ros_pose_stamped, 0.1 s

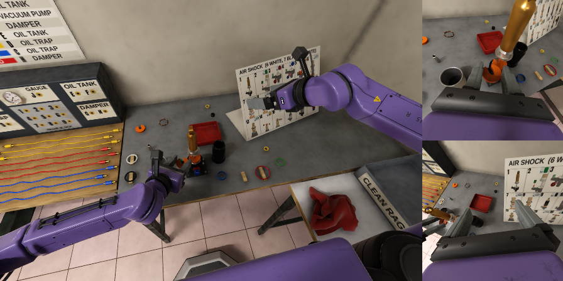R 517 -266 288, 71 34 -62, 43 -91 0, 94. L 448 11 121, 74 -46 -50, -53 -85 0, 41. Base. Camera 123 -16 651, 59 -13 -80, -22 -98 0
right_pose: {position: {x: 0.5172, y: -0.2661, z: 0.2881}, orientation: {x: -0.877, y: -0.195, z: -0.427, w: 0.097}}
right_gripper: {position: 0.0940}
left_pose: {position: {x: 0.4481, y: 0.0110, z: 0.1205}, orientation: {x: 0.832, y: -0.239, z: 0.482, w: 0.136}}
left_gripper: {position: 0.0415}
base: {forward: 0.0000, left: 0.0000, turn_left: 0.000}

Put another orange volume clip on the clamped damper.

right_pose: {position: {x: 0.5170, y: -0.2663, z: 0.2882}, orientation: {x: -0.877, y: -0.195, z: -0.428, w: 0.097}}
left_pose: {position: {x: 0.4321, y: -0.0287, z: 0.1074}, orientation: {x: 0.833, y: -0.235, z: 0.483, w: 0.134}}
left_gripper: {position: 0.0355}
base: {forward: -0.0001, left: 0.0000, turn_left: 0.001}
